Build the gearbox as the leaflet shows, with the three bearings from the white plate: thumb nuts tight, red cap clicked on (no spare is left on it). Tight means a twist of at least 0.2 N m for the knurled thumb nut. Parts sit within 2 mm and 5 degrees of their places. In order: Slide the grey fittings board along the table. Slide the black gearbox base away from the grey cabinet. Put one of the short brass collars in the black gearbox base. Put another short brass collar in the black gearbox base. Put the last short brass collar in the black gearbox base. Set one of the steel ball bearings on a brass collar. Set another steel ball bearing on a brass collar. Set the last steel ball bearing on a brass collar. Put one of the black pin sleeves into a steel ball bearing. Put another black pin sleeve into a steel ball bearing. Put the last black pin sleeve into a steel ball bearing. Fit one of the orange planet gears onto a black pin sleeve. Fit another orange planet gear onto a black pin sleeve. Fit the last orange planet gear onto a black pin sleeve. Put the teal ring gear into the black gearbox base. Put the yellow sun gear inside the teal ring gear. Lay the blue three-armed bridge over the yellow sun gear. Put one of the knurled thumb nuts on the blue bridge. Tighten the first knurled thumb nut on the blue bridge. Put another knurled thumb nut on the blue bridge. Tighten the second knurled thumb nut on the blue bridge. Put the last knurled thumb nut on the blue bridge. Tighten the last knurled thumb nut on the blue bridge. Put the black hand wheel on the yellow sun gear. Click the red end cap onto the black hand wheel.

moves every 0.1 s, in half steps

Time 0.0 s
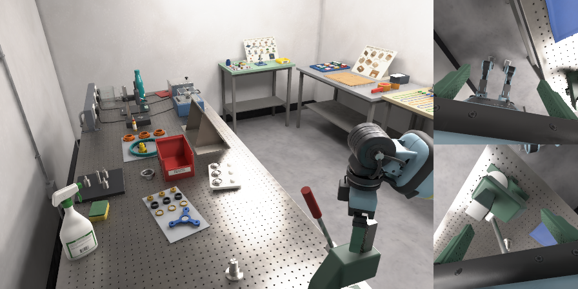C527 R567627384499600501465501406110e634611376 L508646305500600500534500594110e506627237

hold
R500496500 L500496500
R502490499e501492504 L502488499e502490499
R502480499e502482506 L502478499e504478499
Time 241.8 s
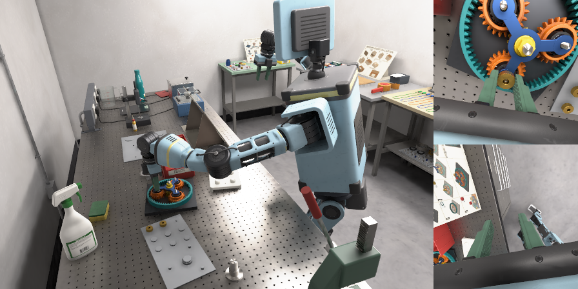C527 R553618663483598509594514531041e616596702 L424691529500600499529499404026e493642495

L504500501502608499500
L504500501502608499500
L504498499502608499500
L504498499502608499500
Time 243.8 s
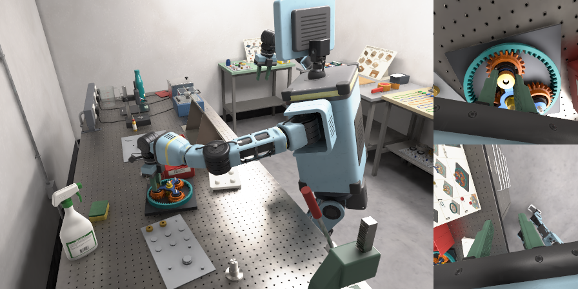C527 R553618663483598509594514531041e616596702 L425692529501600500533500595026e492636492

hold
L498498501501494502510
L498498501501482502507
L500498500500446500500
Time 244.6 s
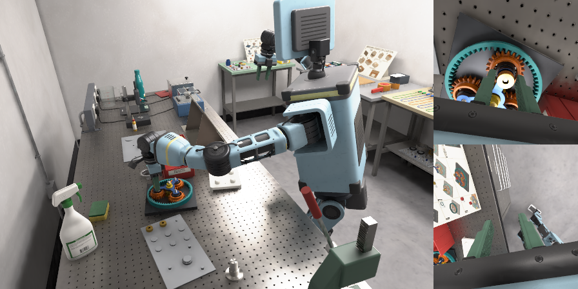C527 R553618663483598509594514531041e616596702 L424691529500600500455500589033e492638493

L500502500500392500500
L500500500500392500500
L500500500500392500500
L500500500500392500500
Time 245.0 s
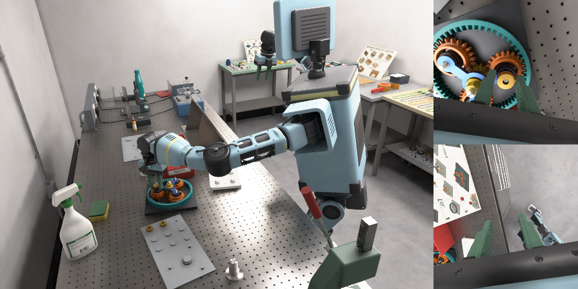C527 R553618663483598509594514531041e616596702 L424691529500600500404500528033e492639493

L502500499500392500500
L500500500500392500500
L500500500500392500500
L500500500500392500500
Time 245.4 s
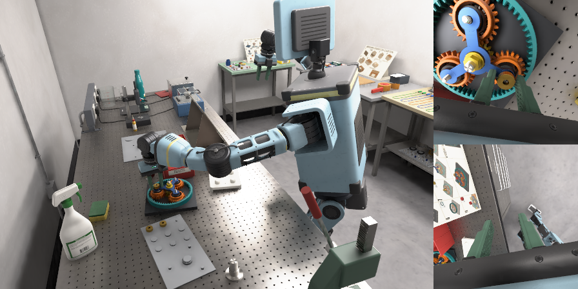C527 R553618663483598509594514531041e616596702 L425691529500600500414500449033e493640493

L500500500500392500500
L500500500500392500500
L500500500499392498500
L500500500499392498500
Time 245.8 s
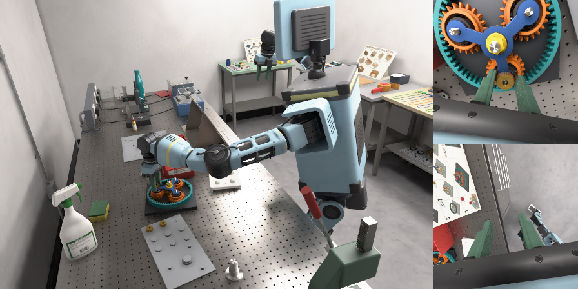C527 R553618663483598509594514531041e616596702 L425691529501600500479500402033e493641494

L500500500500392500500
L500500500498392501500
L500500500498392501500
L500502500500392500500e502514506
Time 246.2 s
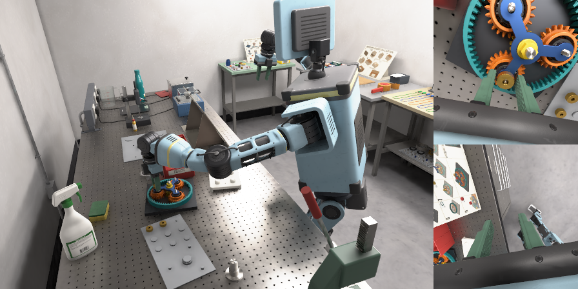C527 R553618663483598509594514531041e616596702 L424691529500600500557500418033e493643494

L500500500500392500500
L500500500500392500500
L500500500500392500500
L502500499499392498500
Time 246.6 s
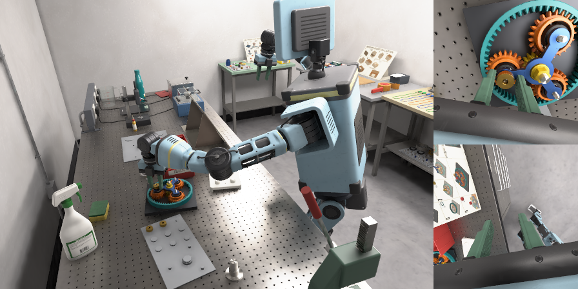C527 R553618663483598509594514531041e616596702 L424692529500600500599500486033e493645495

L501500502499392498500
L500500500500392500500
L500502500500402500483
L499500498500444500500
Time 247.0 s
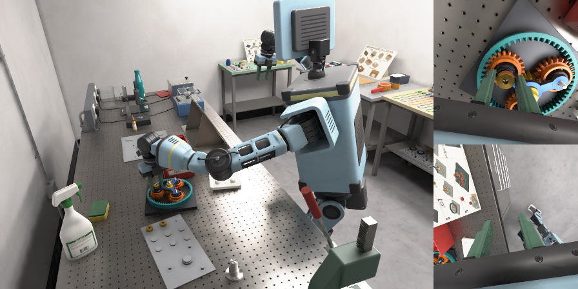C527 R553618663483598509594514531041e616596702 L424692529500600500579500561032e494647496

L500500500500494500500
L500500500500548500500
L500500500500590500500
L500500500500606500500
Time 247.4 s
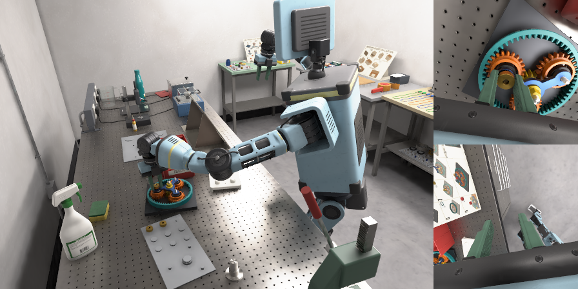C527 R553618663483598509594514531041e616596702 L424692529500600500593500536026e493646496

L500500500500608500500
L500500500500608500500
L503500501500608500500
L503500501500608500500
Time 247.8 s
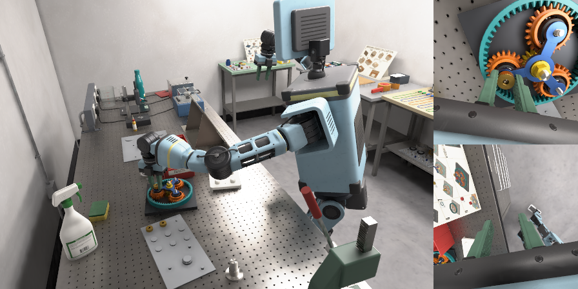C527 R553618663483598509594514531041e616596702 L424692529500600499590499457026e493644495

L503500501500608500500
L503500501502608499500
L503500501502608499500
L502500499500608500500
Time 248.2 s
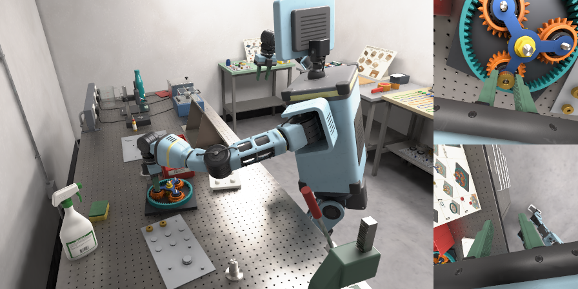C527 R553618663483598509594514531041e616596702 L424692529500600499530499405026e493642494

L502500499500608500500
L502500499502608499500
L502498499502606499500
L502498499500606500500
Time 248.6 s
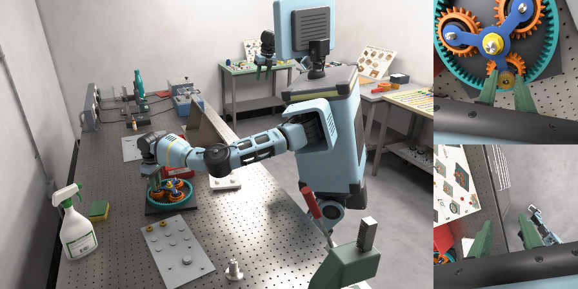C527 R553618663483598509594514531041e616596702 L424692529500600500451500413026e492640494

L502498499500608500500
L502498499500608500500e501502497
L502498499502608499500
L502498499502608499500
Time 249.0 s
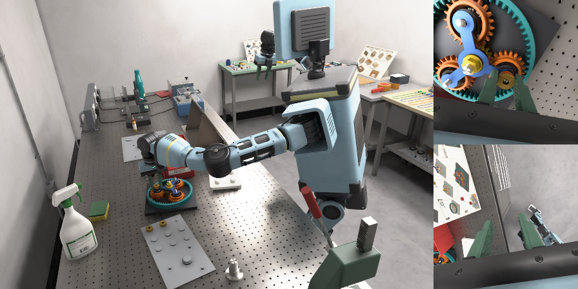C527 R553618663483598509594514531041e616596702 L424692529500600500403500476026e492640493

L501498497500608500500
L501498497500608500500
L501498497500600500500
L501498497500562500500
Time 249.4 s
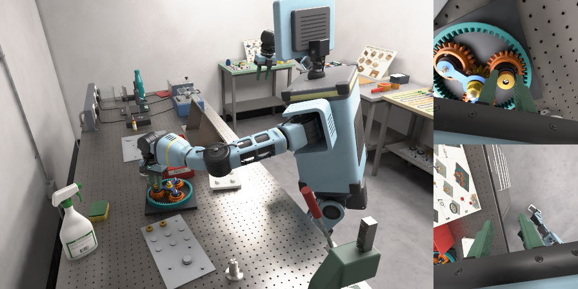C527 R553618663483598509594514531041e616596702 L424692529500600500415500553026e492639492

L499498498500522500500
hold
hold
L499498498500494500510
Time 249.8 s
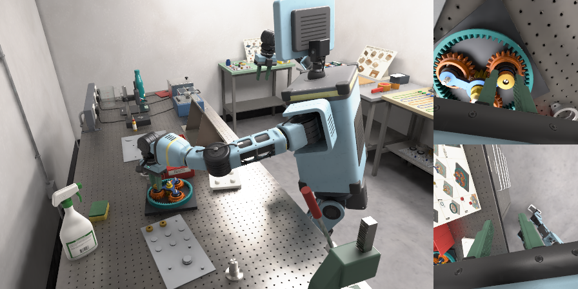C527 R553618663483598509594514531041e616596702 L425692529500600500421500561026e492639492

L499498498500484500507
L500500500500466500500
L501500502500450500500
L501500502499442498500
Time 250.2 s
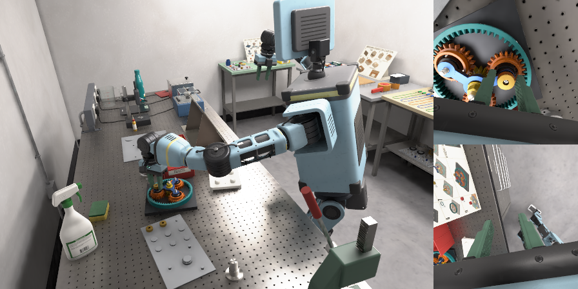C527 R553618663483598509594514531041e616596702 L424692529500600500409500540033e492639492

L500500500499446498483
L500500500500472500500
L502500499501504502500
L502500499500546500500
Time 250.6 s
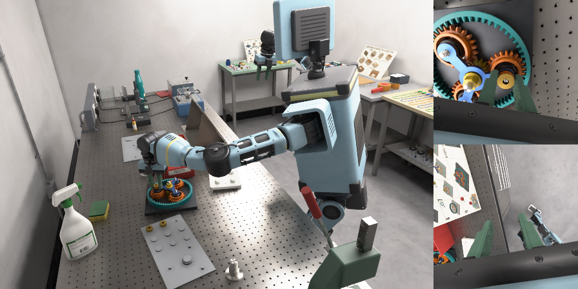C527 R553618663483598509594514531041e616596702 L424692529500600500402500520026e492639493

L502500499500580500500
L500500500500594500500
L500500500500596500500
L500500500500596500500
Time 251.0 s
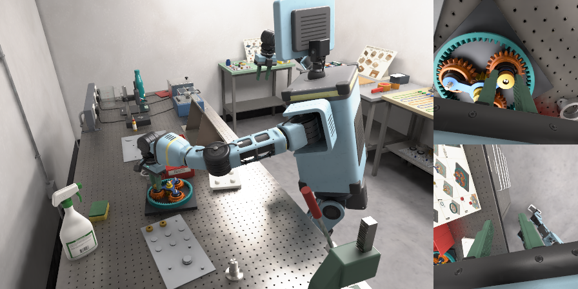C527 R553618663483598509594514531041e616596702 L424692529500600500434501576026e492638493

L500500500500596500500
L500500500500598500500
L500500500500592500500
L500500500500558500500
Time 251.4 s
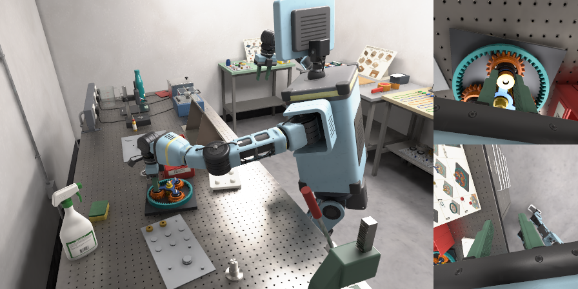C527 R553618663483598509594514531041e616596702 L424692529500600500499500600026e492637492

hold
hold
L500500500500502500500
L500500500500502500510
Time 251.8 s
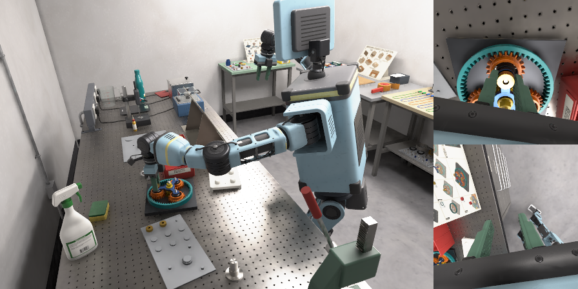C527 R553618663483598509594514531041e616596702 L424692529500600500508500600026e492637492

L500500500500502500509
hold
hold
L502496499
L502478493500498500500
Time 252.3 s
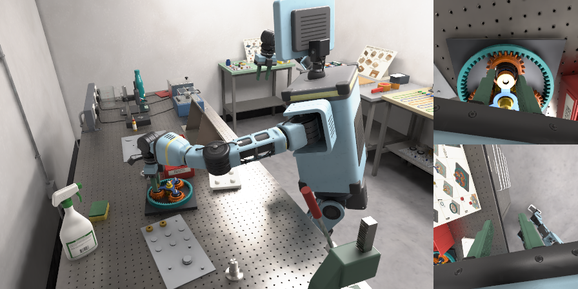C527 R553618663483598509594514531041e616596702 L425692529500600500508500600035e492637492

L504460482500494500520
L511460454500476500500
L518474426500458500500
L521494410502450499500
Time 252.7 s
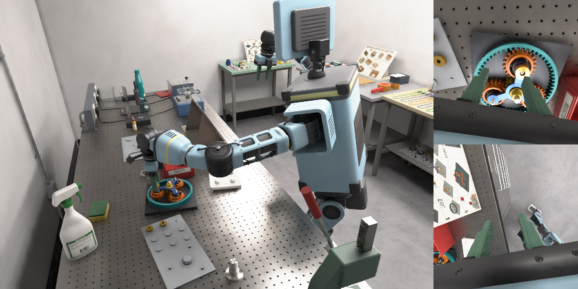C527 R553618663483598509594514531041e616596702 L427684519500600499491501600055e494634483

L522512407502450499500
L520526408500450500500
L521532410500450500500
L520534412500452500500
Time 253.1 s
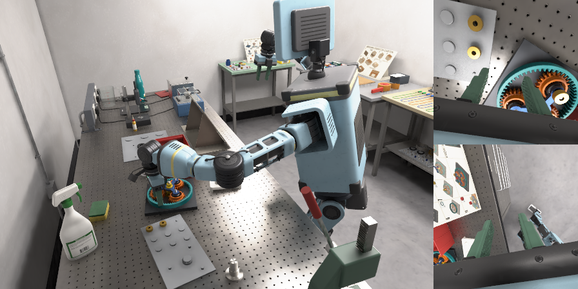C527 R553618663483598509594514531041e616596702 L432689499500600500454500589055e502635468

L520530419500454500500
L516524437500464500500
L510516456500476500500
L505508477500488500500
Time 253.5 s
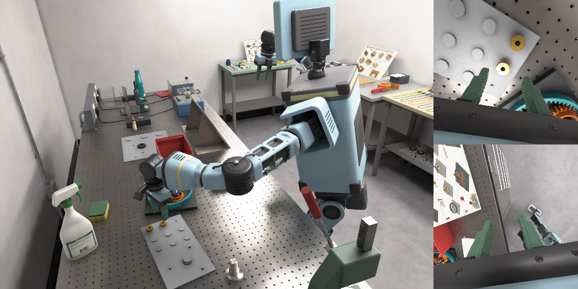C527 R553618663483598509594514531041e616596702 L435694485500600500431500573055e508635459

L502502493
hold
hold
L501518504500500500488
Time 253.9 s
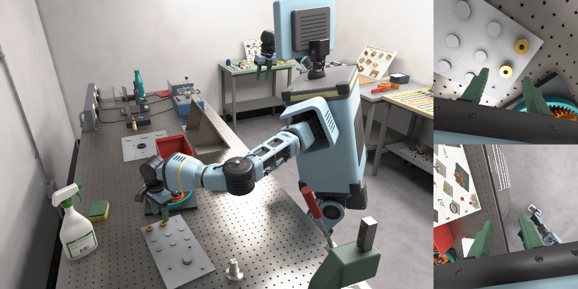C527 R553618663483598509594514531041e616596702 L436694484500600500430500572055e508635459

L502534506
L503540503
L501536502
L500532500
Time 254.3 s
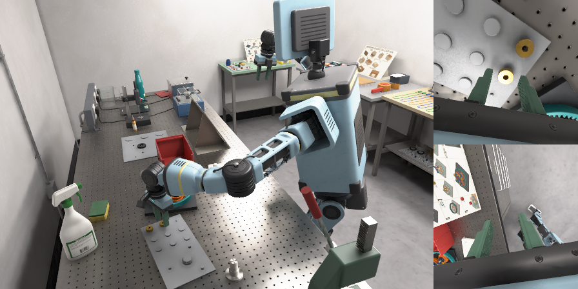C527 R553618663483598509594514531041e616596702 L436702485500600500430500572043e508638460

L500524500
L500514500
L500506500500500500473
hold
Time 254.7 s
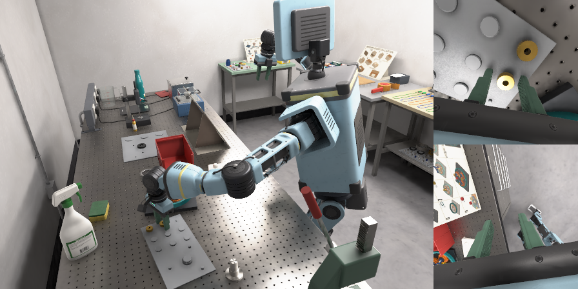C527 R553618663483598509594514531041e616596702 L436706485500600500430500572042e508639460

hold
hold
L501496502
L498474505
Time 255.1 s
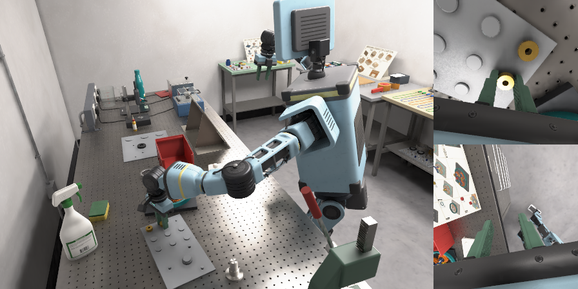C527 R553618663483598509594514531041e616596702 L436705485500600500430500572026e508639460

L492450513500496500500
L481446536500474500500
L473456561499450498500
L474464575499440498500
